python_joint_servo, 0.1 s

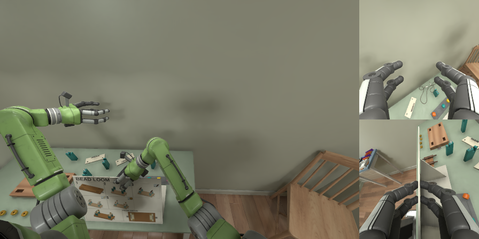R joints -39 21 14 82 86 -117 101, 380 280 241, -28 70 -66, 92 1 -38, 0, tips 18 -6 146, 18 8 146, -18 8 146, -18 -6 146. L joints 44 9 68 52 107 -121 81, 598 380 472, 74 -54 -41, -59 -81 0, 69, tips 18 43 147, 18 -42 147, -18 -42 147, -18 42 147. Torso joints 812. Base. Camera 119 6 847, 76 2 -65, 3 -100 0
right.servo_j([-0.683, 0.360, 0.249, 1.424, 1.493, -2.041, 1.755])
right.gripper.move(0.000)
right.move_thumb(0.018, -0.006, 0.146)
right.move_index(0.018, 0.008, 0.146)
right.move_middle(-0.018, 0.008, 0.146)
right.move_ring(-0.018, -0.006, 0.146)
left.servo_j([0.764, 0.157, 1.193, 0.910, 1.860, -2.107, 1.418])
left.gripper.move(0.069)
left.move_thumb(0.018, 0.043, 0.147)
left.move_index(0.018, -0.042, 0.147)
left.move_middle(-0.018, -0.042, 0.147)
left.move_ring(-0.018, 0.042, 0.147)
torso.move(0.812)
base.move(0.000, 0.000, 0.000)

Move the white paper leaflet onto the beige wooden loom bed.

right.servo_j([-0.741, 0.267, 0.299, 1.560, 1.407, -2.036, 1.776])
right.move_thumb(0.018, 0.003, 0.142)
right.move_index(0.018, -0.007, 0.139)
right.move_middle(-0.018, -0.006, 0.139)
right.move_ring(-0.018, 0.006, 0.140)
left.servo_j([0.763, 0.158, 1.192, 0.909, 1.857, -2.105, 1.416])
left.gripper.move(0.070)
left.move_index(0.018, -0.043, 0.147)
left.move_middle(-0.018, -0.043, 0.147)
left.move_ring(-0.018, 0.043, 0.147)
